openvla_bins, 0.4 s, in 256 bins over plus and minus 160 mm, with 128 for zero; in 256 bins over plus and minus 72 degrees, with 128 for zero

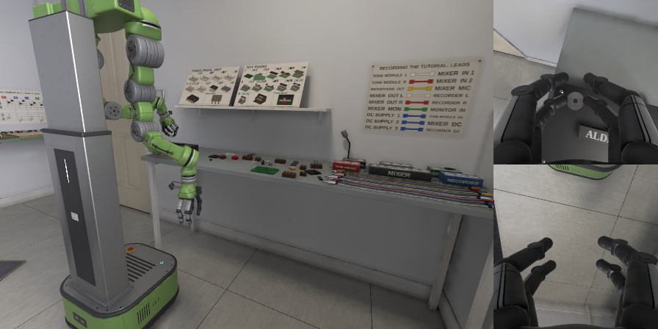R -238 216 959, -2 97 25, 23 -23 94, 60, tips 18 -38 147, 18 38 147, -18 38 147, -18 -38 147. L -535 -224 1645, 12 67 74, 97 7 -22, 19, tips 18 17 147, 18 -17 147, -18 -18 147, -18 18 147. Base. Camera 1107, 2 -97 -24

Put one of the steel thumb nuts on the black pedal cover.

128 128 128 128 128 128 121 128 128 128 128 128 128 128 128 128 128 128 128 112 137 145 128 125 128 39 128 128 128 128 128 128 128 128 127 128 128 128 128 128 128
